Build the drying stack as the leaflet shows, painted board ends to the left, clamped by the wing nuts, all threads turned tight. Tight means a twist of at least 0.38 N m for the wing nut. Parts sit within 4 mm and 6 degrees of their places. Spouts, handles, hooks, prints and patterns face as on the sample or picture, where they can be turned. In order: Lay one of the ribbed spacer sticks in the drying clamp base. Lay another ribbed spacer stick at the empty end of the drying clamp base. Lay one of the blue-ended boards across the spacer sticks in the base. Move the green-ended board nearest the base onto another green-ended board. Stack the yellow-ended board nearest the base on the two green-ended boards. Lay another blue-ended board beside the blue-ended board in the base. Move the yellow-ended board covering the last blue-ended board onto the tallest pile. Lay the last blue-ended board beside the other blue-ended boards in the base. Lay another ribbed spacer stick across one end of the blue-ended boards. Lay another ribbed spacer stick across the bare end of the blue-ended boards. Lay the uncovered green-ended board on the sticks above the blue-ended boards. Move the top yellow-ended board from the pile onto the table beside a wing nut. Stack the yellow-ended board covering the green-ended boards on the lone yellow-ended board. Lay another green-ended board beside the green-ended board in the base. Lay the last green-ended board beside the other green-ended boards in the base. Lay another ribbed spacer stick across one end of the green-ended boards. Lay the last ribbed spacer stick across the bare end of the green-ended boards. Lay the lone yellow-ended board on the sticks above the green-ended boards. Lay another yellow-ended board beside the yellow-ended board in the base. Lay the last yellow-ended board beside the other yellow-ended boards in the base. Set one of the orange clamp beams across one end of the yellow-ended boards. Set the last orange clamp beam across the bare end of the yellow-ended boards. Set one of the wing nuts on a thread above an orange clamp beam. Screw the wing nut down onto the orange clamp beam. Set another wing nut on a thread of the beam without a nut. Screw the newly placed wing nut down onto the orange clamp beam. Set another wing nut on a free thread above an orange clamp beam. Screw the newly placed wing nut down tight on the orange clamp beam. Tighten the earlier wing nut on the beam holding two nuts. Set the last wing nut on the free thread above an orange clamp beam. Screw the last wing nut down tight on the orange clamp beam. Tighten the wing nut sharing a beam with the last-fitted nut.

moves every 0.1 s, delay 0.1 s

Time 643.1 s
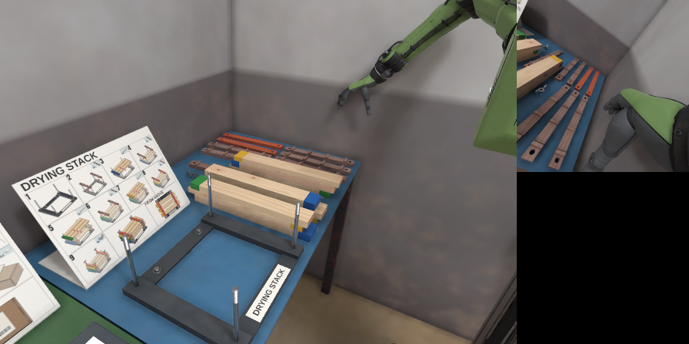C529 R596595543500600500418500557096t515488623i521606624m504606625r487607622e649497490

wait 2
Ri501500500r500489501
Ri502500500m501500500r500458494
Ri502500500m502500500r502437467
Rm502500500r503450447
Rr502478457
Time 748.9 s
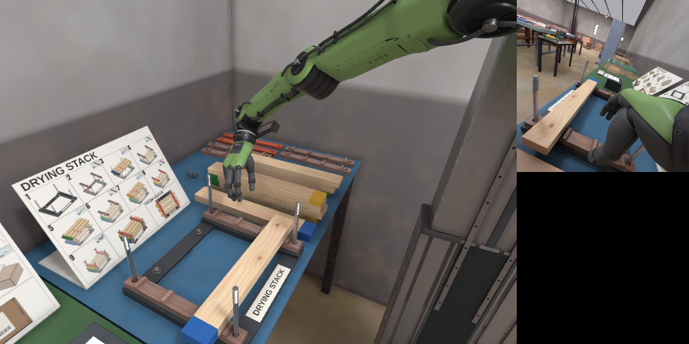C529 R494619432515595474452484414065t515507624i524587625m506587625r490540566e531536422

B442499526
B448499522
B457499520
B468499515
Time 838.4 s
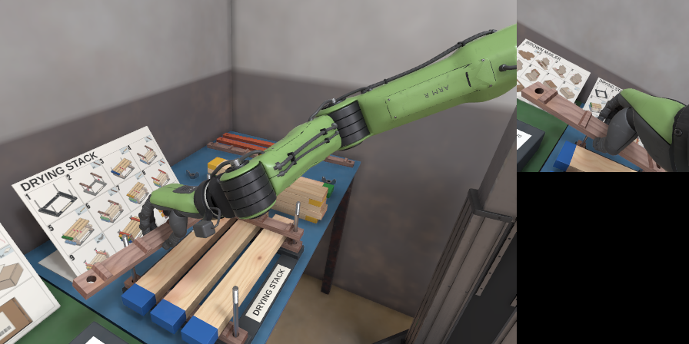C529 R456597358462592507422464551026t515526624i524567626m507567625r490542556e543556396

B496499554
R500499501 B496500548
B497500542
B497500536
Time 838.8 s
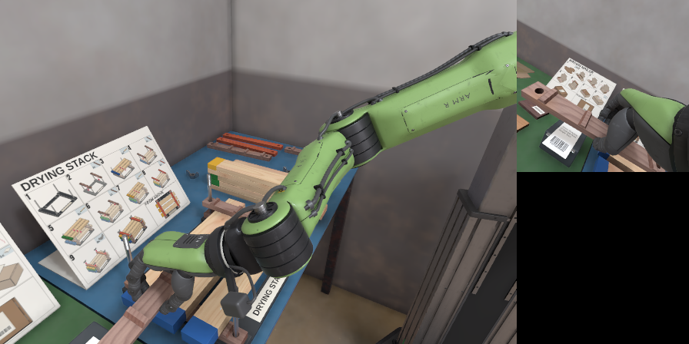C529 R465597322461592500414464535026t515526624i524567626m507567625r490542556e542556378

B498500530
R500500500 B498500522
R500500501500501500500 B499500515
B499500507
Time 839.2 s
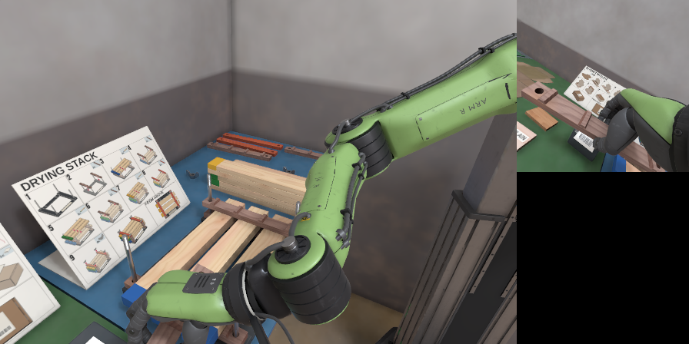C529 R471597305461592496411463527026t515526624i524567626m507567625r490542556e543556368

hold
hold
hold
hold
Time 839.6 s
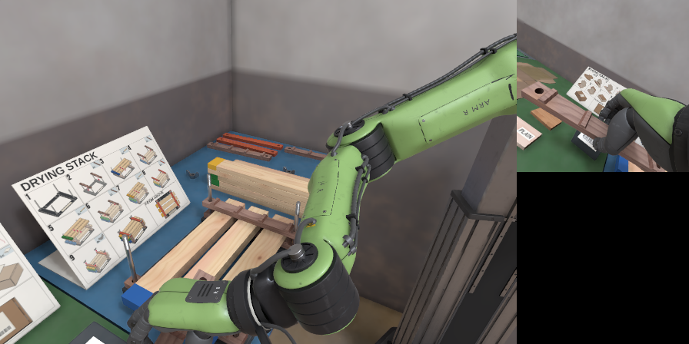C529 R472597303461592496411464527026t515526624i524567626m507567625r490542556e543556367

R496497498500495502500
R491495497501491504500
R486495497501487505500
R483497497502484506500
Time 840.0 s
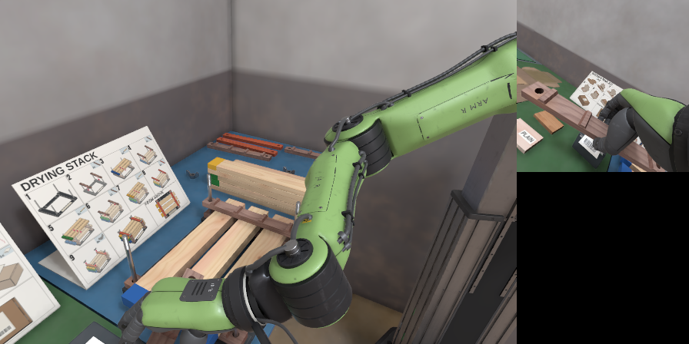C529 R469595302458591493410460518026t515526624i524566626m507567625r490542556e543555369

R483500499503483506500
R483502501503483505500
R483505504503483504500
R484507506504482503500
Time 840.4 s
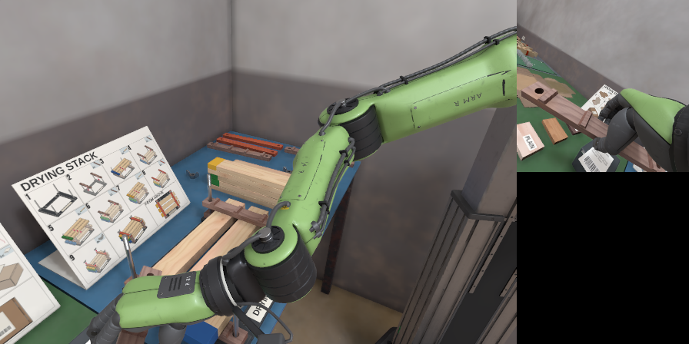C529 R462596302454588487412453497026t515526624i524566626m507567625r490542556e540549374

R486507509504482503500
R487507512505483502500
R489507515505483500500
R490507517505483499500
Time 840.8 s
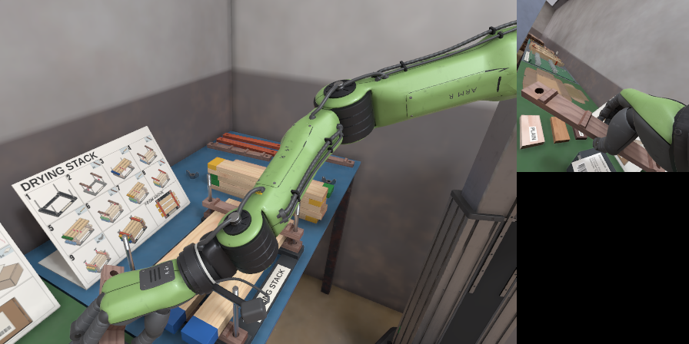C529 R455599307455587481419451468026t515526624i524566626m507567625r490542556e538543379

R492507519506483498500
R494506521506484498500
R496505524506485497500
R498503526507485495500
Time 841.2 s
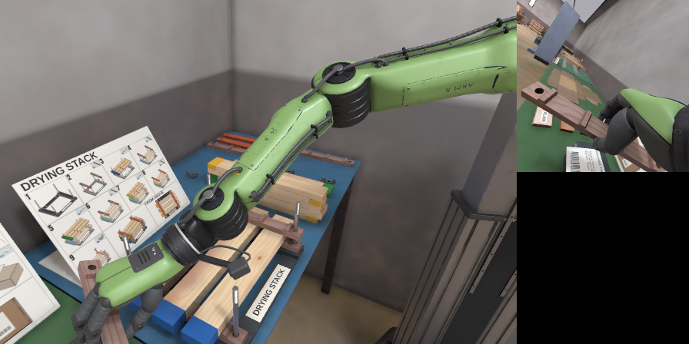C529 R452603315463590478428457445026t515526624i524566626m507567625r490542556e536537382

R500502528507486494500
R501500529507486493500
R503497530507487493500
R505496532508488492500
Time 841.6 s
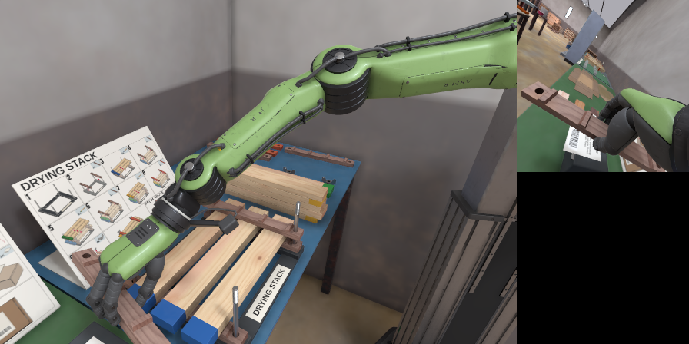C529 R452604326475595480437468429026t515526624i524566626m507567625r490542556e535531383

R508494534508488490500
R510492535508489489500
R511490537509491488500
R513489538510493487500
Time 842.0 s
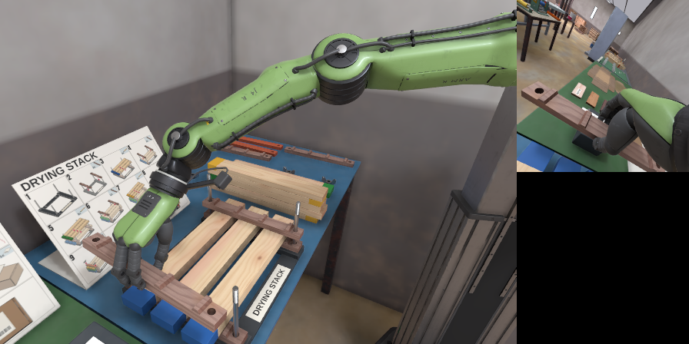C529 R456601343493599490449488415026t515526624i524567626m507567625r490542556e534527382

R514493533508496489500
R511498524506498492500
R507504514
R504505506
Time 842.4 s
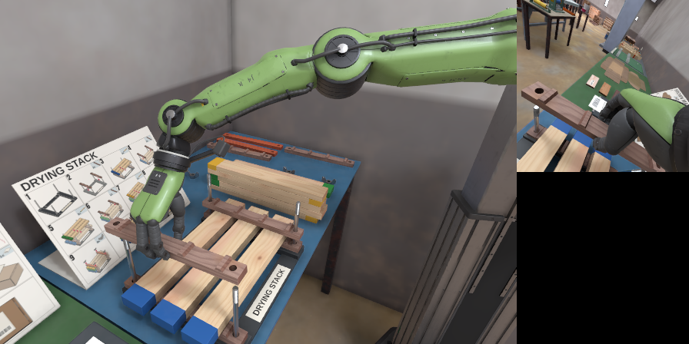C529 R462599355507600499453503412026t515526624i524567626m507567625r490542556e534524382

R502504502501500500500
hold
hold
hold
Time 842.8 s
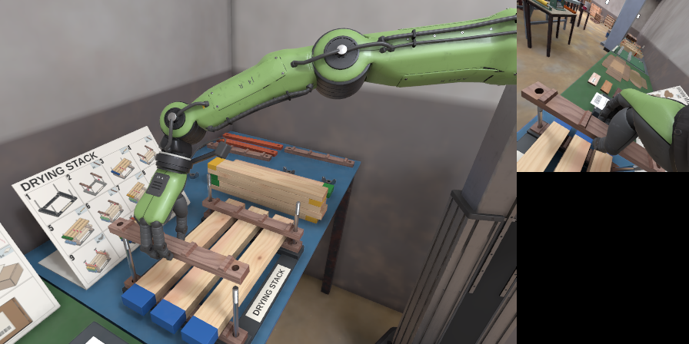C529 R462601357508600501453505412026t515526624i524567626m507567625r490542556e534525383

hold
R500498500
R501493500e500493500
R501488500e500488501
R501489500e500489501
hold
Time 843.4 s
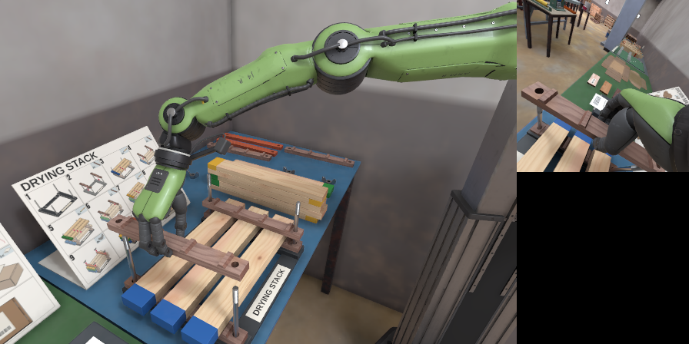C529 R462598357508600501453505412026t515526624i524567626m507567625r490542556e534522383

hold
hold
hold
hold
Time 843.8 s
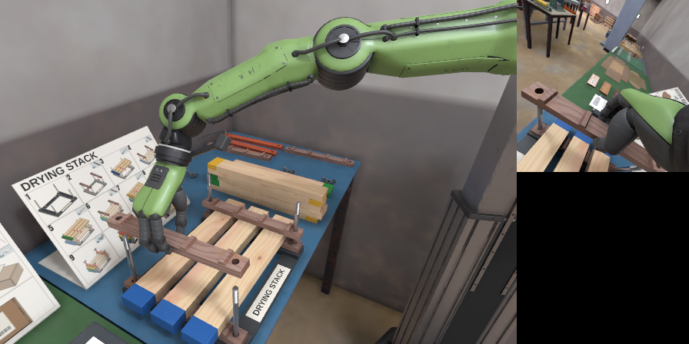C529 R462597357508600501453505412026t515526624i524567626m507567625r490542556e534521383

R501507499500501502500
R501515499500502503500
R501517500499502504500
R501513500498501504500
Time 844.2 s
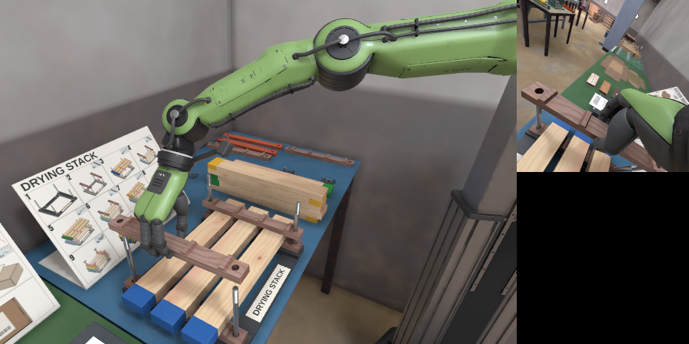C529 R463599356506600501452504412026t515526624i524567626m507567625r490542556e534522384

R501508500
hold
hold
hold
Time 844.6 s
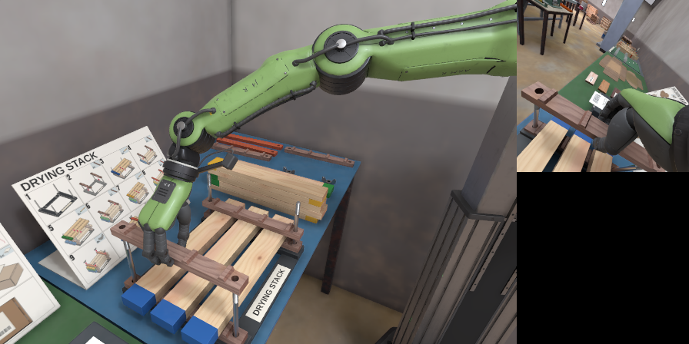C529 R463604356502600499451500413026t515526624i524567626m507567625r490542556e535523386

hold
R500501500
R500506500e500507500
R500510500e500512500
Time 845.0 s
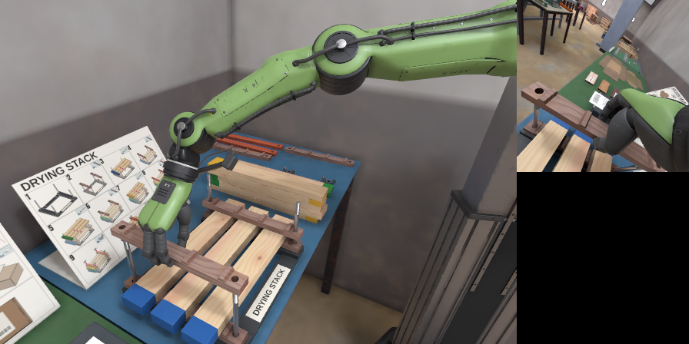C529 R463605356502600499451500413026t515526624i524567626m507567625r490542556e535524386

R500509500e500511500
hold
R500500500
R501499500
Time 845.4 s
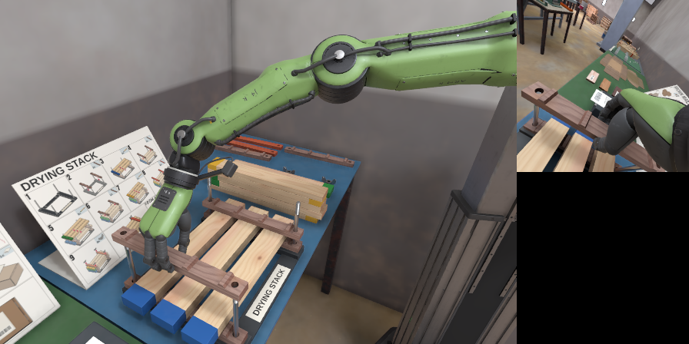C529 R462608356502600499451500413026t515526624i524567626m507567625r490542556e535527385

hold
hold
R500501500
R500505500e500506500
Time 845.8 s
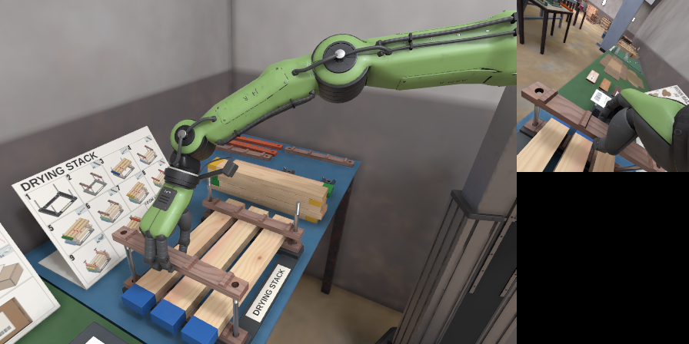C529 R463608356502600499451500413026t515526624i524567626m507567625r490542556e535527386

R500512500e500514500
R500520500e500521500
R499525500e500524501
R499527500e501525502
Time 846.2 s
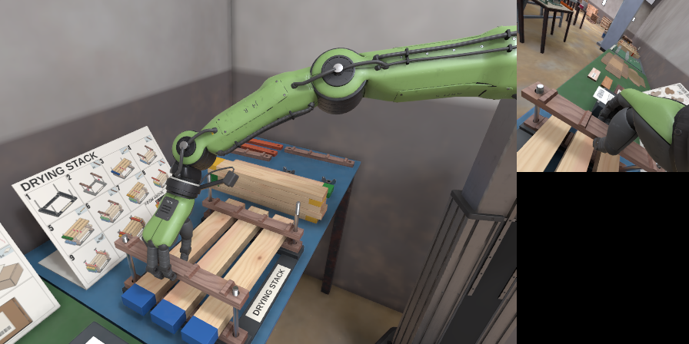C529 R463615356502600499451500413026t515526624i524567626m507567625r490542556e535532386

R500526500e501524502
R500523500e500523501
R499522499e500523500
R499522499e500522500
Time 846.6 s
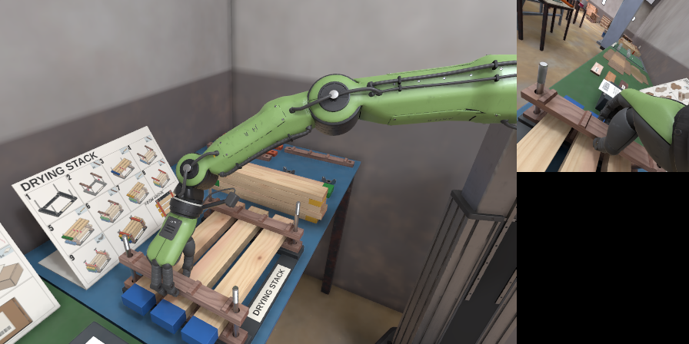C529 R463625356502600499451500413026t515526624i524567626m507567625r490542556e535543386

R499518500e500521499
R499510500e500515499
hold
hold
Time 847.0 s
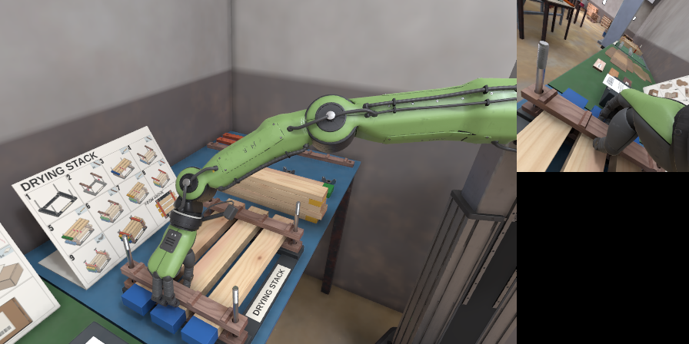C529 R462632356502600499451500413026t515526624i524566626m507567625r490542556e535552385

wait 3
R501500500t502512497i499493498m499494498
R501500500t500501500i500499500m500499500
Rt500499500i500501500m500501500
Rt500498500i500503500m500503500
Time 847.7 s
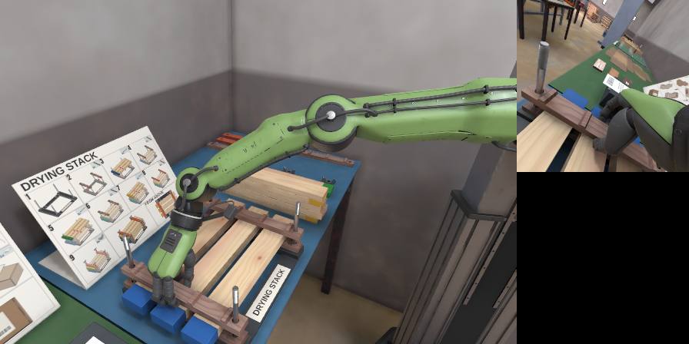C529 R463632356502600499451500413027t515525625i524567626m506567625r490542556e535552385

Rt500497500i500504500m500504500
Rt500495500i500508500m500507500r500499502
Ri500506500r500499505
Rt500498500i500503500r500498507
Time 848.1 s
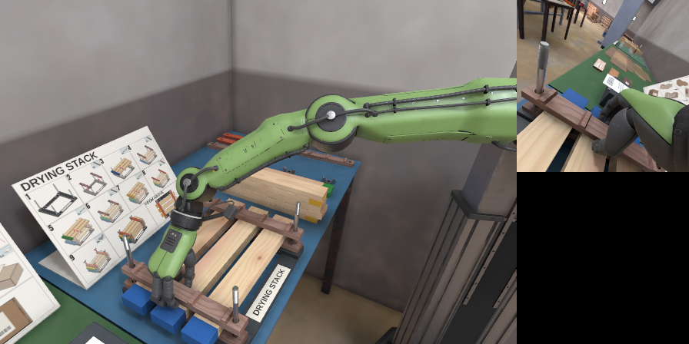C529 R463632356502600499451500413036t515521625i524572626m507571625r490542556e535552385

Rm500502500
Rr500500505
Rr500500503
hold
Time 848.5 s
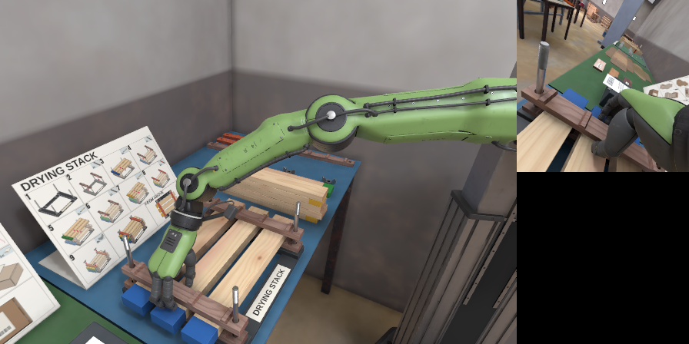C529 R463632356502600499451500413041t514519625i524575626m507575625r490540563e535552385

Rr500500501
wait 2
R500491500500499498500m499500500
R499482500501499496500
R499475500501498495500m500499500
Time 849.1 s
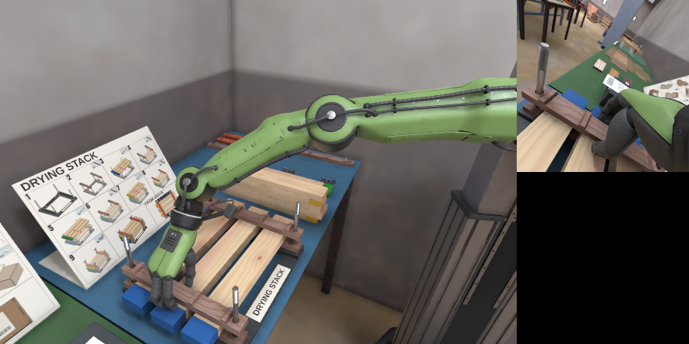C529 R463631356503600499452501412041t514519625i524575626m506576625r490540566e534551385

R501473500501496495500
R505477501501493496500
R509485502501490497500
R513492503500487498500
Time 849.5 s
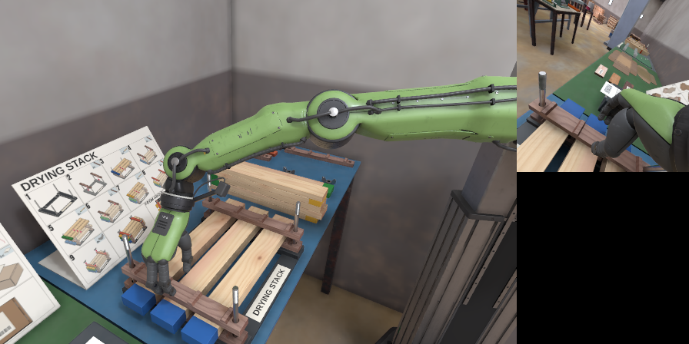C529 R463622356510600501456505410041t514519625i524575626m506575625r490540566e533548382

R516496503499485498500
R517498504498483499500
R517498505498483499500
R517498506498483499500
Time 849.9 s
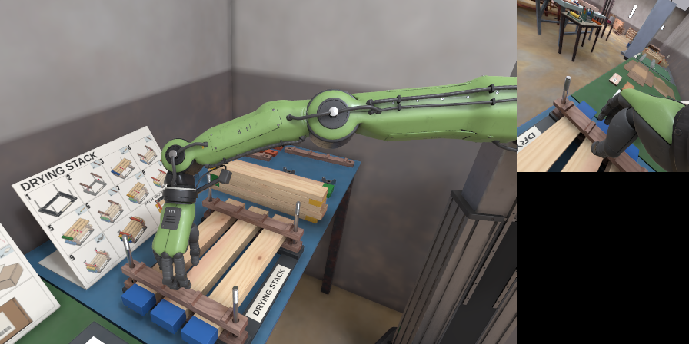C529 R468619358513599502475506403041t514519625i524575626m506575625r490540566e533548382

R516498506497483500500
R516499506496484500500
R515499506496484500500
R513500505497486501500
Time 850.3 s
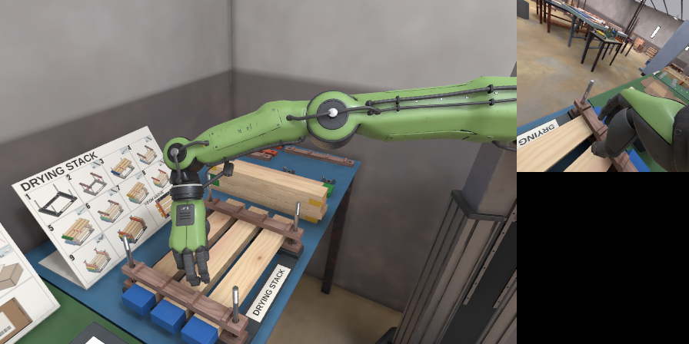C529 R476618360512599501504501400041t514519625i524575626m506575625r490540566e534549383

R510501503497489501500
R506501502
hold
R501500500500500500500
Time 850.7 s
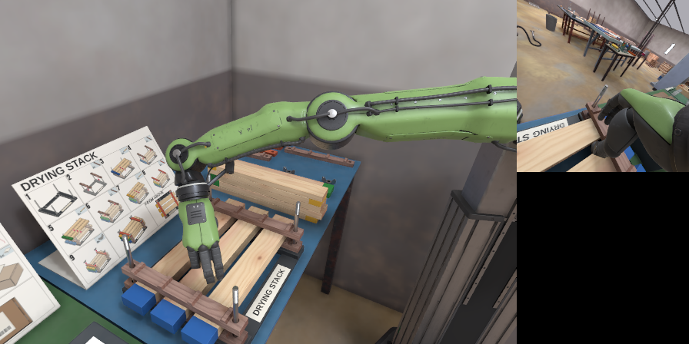C529 R480618362511599499519496402041t514519625i524575626m506575625r490540566e534550384

hold
hold
B499500494
B496500483
B493500469
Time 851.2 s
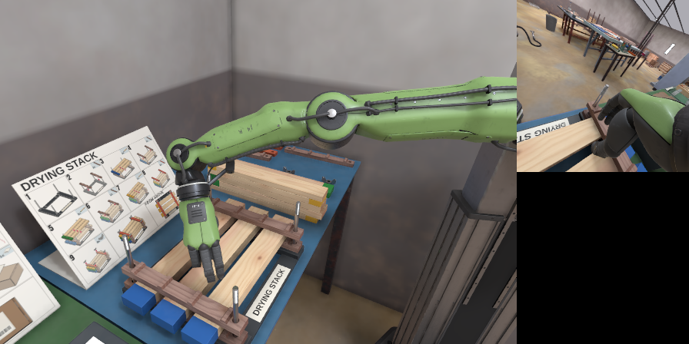C529 R480618364511599499519497402041t514519625i524575626m506575625r490540566e534550384

R500500503 B491500457
B489501447
R500499502 B487501439
B486501432
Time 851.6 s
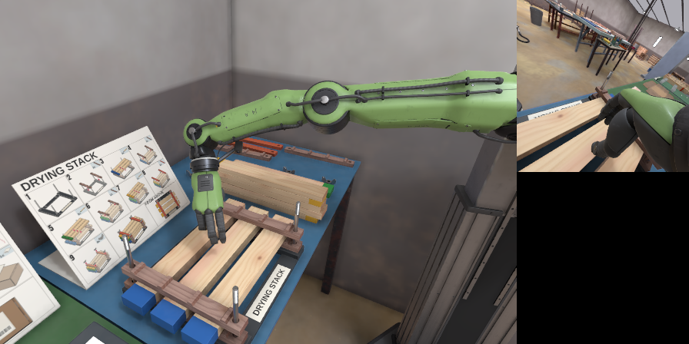C529 R480618388511599497507497400041t514519625i524575626m506575625r490540566e536550403

R501499501 B485501428
R501500501 B484501424
B483501423
B484501424
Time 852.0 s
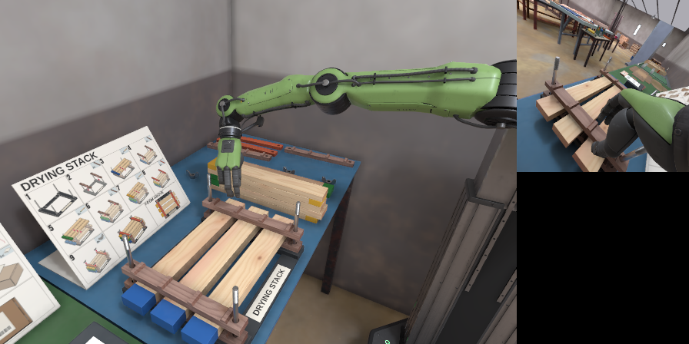C529 R489618439510599495483496402041t514519625i524575626m506575625r490540566e545550436

B484501427
B486501433
B487501440
B489501449
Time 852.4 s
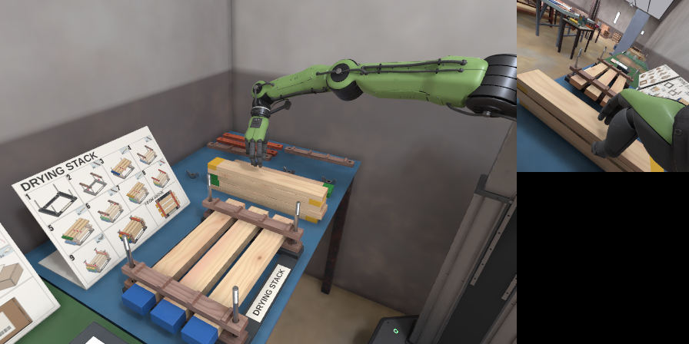C529 R505618477508599493464496407041t514519625i524575626m506575625r490540566e562550467

R499500498 B491501460
B494500472
B497500484
R498499497
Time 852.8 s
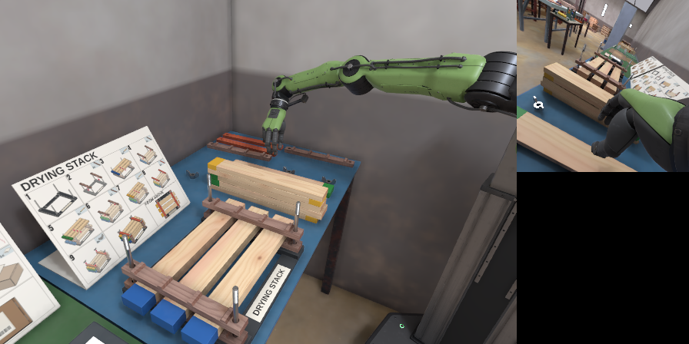C529 R520618501507599492452496412041t514519625i524575626m506575625r490540566e574550482

hold
hold
hold
hold
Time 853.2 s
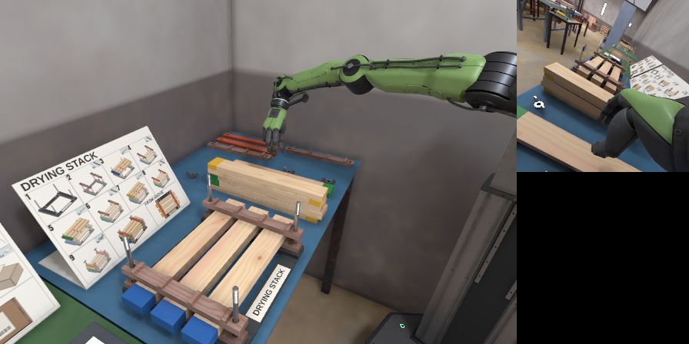C529 R519618501508599492452496412041t514519625i524575626m506575625r490540566e575550483

R503503499500497501500t501494500i500506500m500506500
R505507498500495503500t501491500i500509500m500510500
R505512498500496503500
R504514498500498503500m500504500
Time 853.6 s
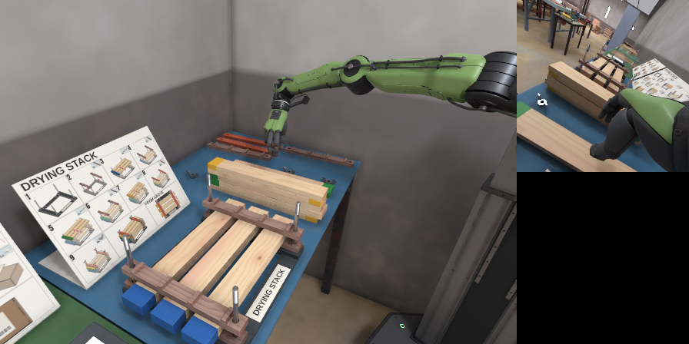C529 R520620500505600492456495410054t515513625i524581626m506582625r490540566e575550484

R502509499500499502500
hold
hold
hold
R501502500
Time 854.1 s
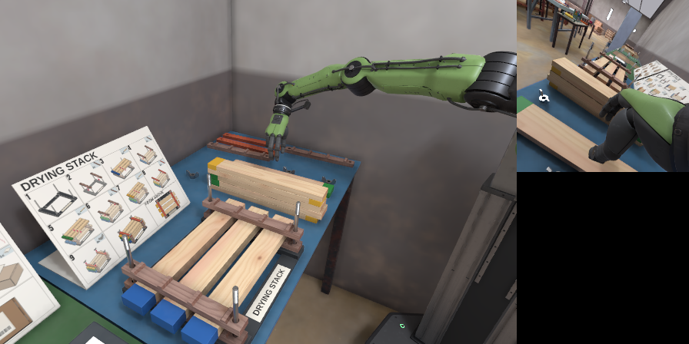C529 R521624500503600492458494410059t515510625i524584626m506584625r490540566e577551484

R501509500e500509500
R500517500e500518500
R499522500e500523500
R499522500e500522500
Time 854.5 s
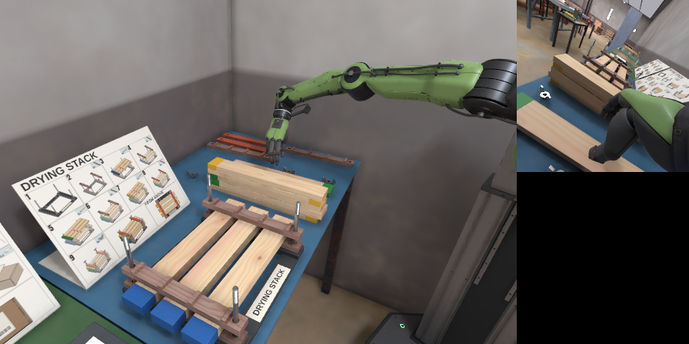C529 R521629500503600492457494410059t515510625i524584626m506584625r490540566e577555485

R500519500e500520500
R500511500e500513500
hold
hold
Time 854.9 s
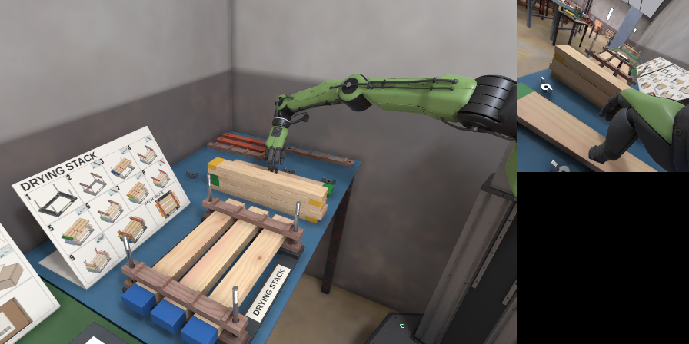C529 R521636500503600492458494410059t515510625i524584626m506584625r490540566e577563484

hold
hold
hold
R504505502501500500500
R506510504502500500500
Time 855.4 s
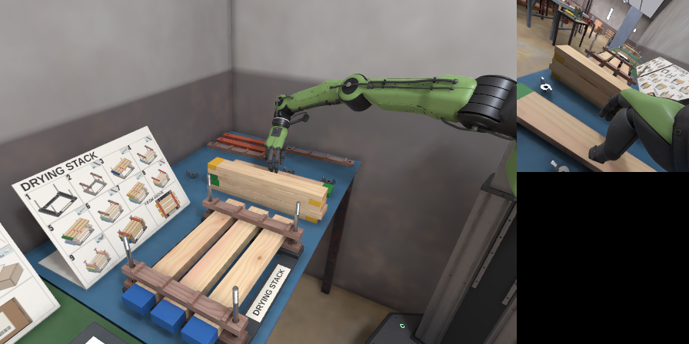C529 R521636500503600492458494410059t515510625i524584626m506584625r490540566e577563484

R505513504503501500500
R503513503503501501500
R502514501502501501500
R501514500502502502500
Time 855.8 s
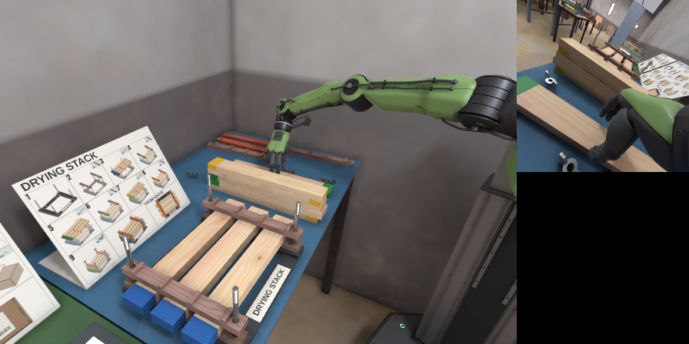C529 R523641502503600496457497410059t515510625i524584626m506584625r490540566e578564485

R500514499503501502500
R500512499503501502500
R500507500
hold
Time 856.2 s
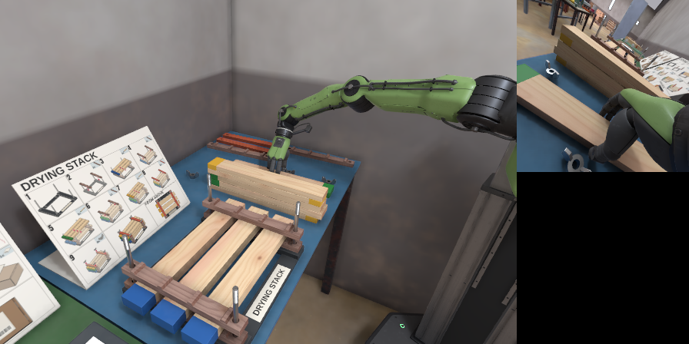C529 R523646502500600499455500411059t515510625i524584626m506584625r490540566e579565486

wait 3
Rt500505500i500497500m500495500
hold
Rt500505500m500499500
Rt500505499i500499499m500498499
Rt500515498i499494499m500493498r500500498
Rt501525495i499489498m500487497r500500497
Rt502528495i499487499m500486497
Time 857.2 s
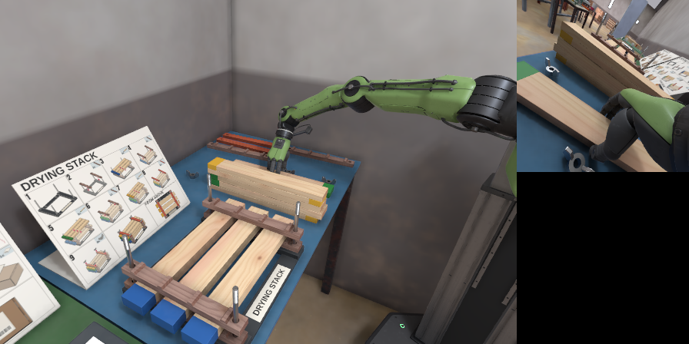C529 R523647502500600500455500411054t515513624i524582625m506582625r490540565e579565486

Rt502528494i499486498m499484497r500500497
Rr500500497
Ri499486498
Rr500500497
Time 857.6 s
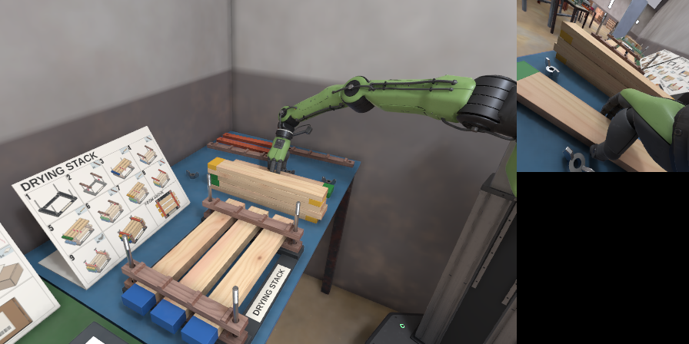C529 R523647502500600500455500411052t515514624i524581625m506581625r490540561e580565486

R500498499
R501495499e500495500
R501489500r500501498e500489500
R501483500e500484500
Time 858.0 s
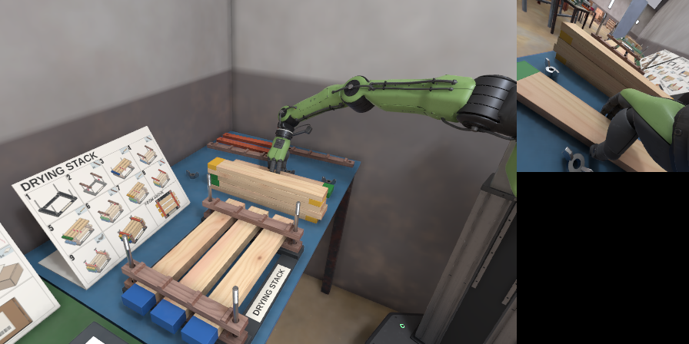C529 R523647502500600500455500411052t515514624i524581625m506581625r490540559e579564486

R501478499e499480500
R500474499r500501499e499477499
R500471499e498476499
R501471499e498477499
